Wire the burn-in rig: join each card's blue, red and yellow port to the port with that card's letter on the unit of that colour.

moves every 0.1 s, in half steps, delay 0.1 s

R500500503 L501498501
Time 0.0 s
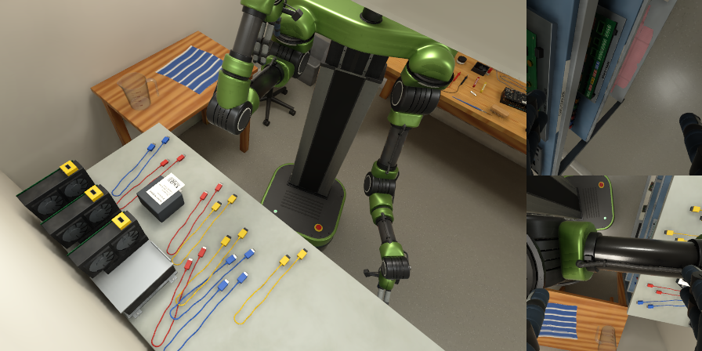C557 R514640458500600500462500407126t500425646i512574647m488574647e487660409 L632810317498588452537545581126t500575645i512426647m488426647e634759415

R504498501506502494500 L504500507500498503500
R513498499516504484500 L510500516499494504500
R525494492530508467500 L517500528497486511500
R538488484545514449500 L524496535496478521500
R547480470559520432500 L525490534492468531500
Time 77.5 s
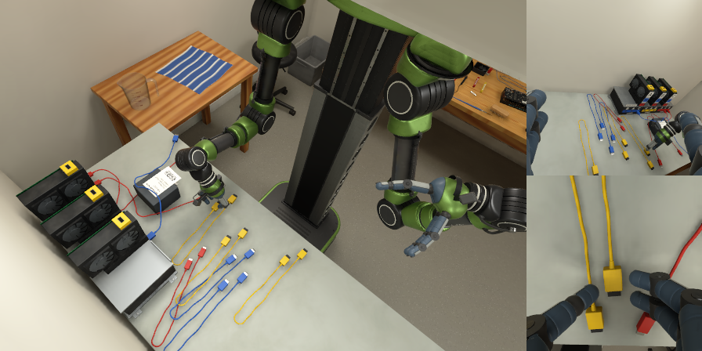C557 R473756388503600506417499555030t500476645i512523646m488523646e511718460 L580646322409529472462466586126t500575645i512426647m488426647e619710362

hold
hold
hold
R499518501499498499500
R499534501499496499500
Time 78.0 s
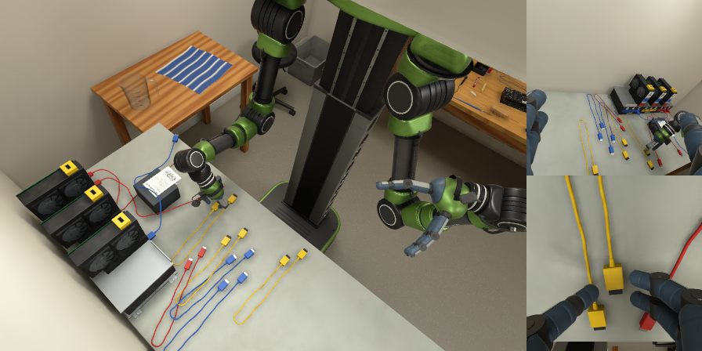C557 R473757388505600508418500557030t500476645i512523646m488523646e510718459 L580646322409529472462466586126t500575645i512426647m488426647e619710362

R499544501
R499542501
R500530503
hold
hold
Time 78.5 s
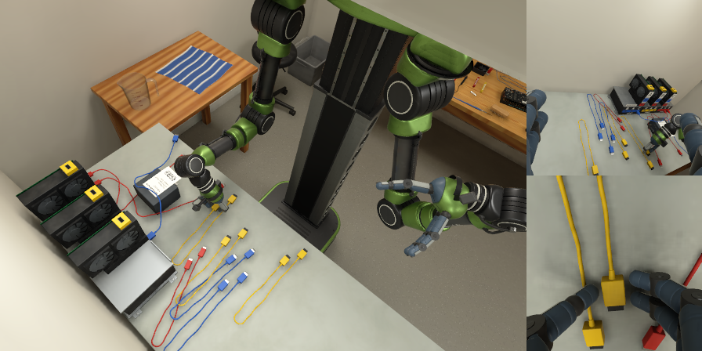C557 R473763388505600508417500556029t500476645i512523646m488523646e510718460 L580646322409529472462466586126t500575645i512426647m488426647e619710362

Rt500503500i500498501m500496500
R501504501i500491501m500495500
Rt500504500
Rt500504501i500496501m500495500
Ri500496500m500495500
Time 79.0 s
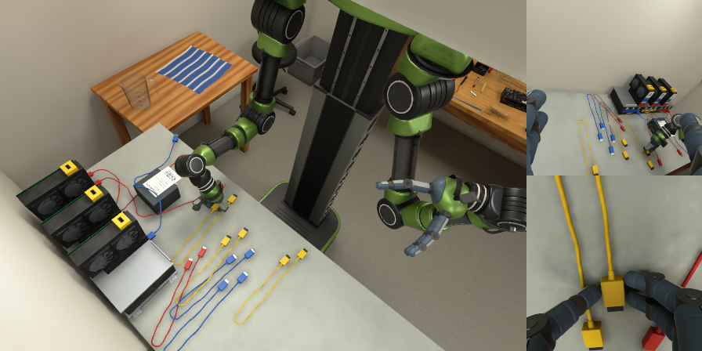C557 R473763388505600507417500556021t500479645i512517646m488518646e510718460 L580646322409529472462466586126t500575645i512426647m488426647e619710362

Rt500499500i500500501m500499500
Rt500512494i500489496m500490496
Rt500525487i500480491m500480491
Rt500533481i500473487m500474487
R501496501t500530482i500474488
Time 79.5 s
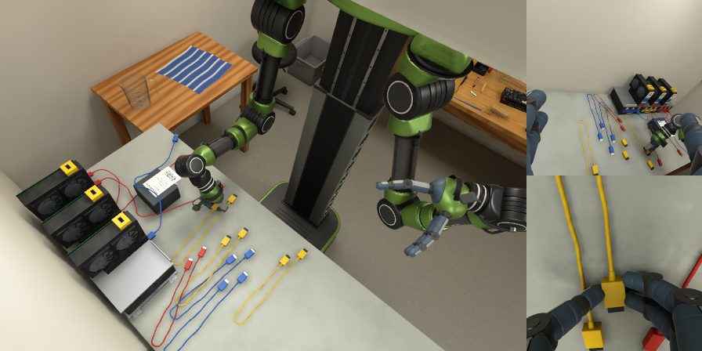C557 R473764388505600507417500556016t500483644i512516645m488516646e510718460 L580646322409529472462466586126t500575645i512426647m488426647e619710362

R501486501t500530483m500474487
R501474501t500529484
R501462501i500473488
R500458503497500500500
R501460504
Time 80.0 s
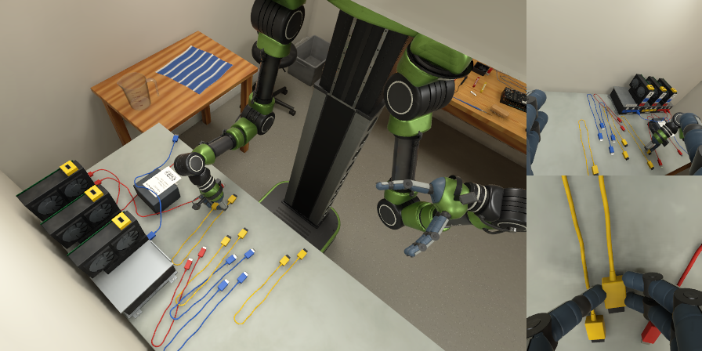C557 R473760388505600507417500556015t500484643i512516646m488516646e510718460 L580646322409529472462466586126t500575645i512426647m488426647e619710362

R500470503
R500482503
hold
R500496503500502500500
hold
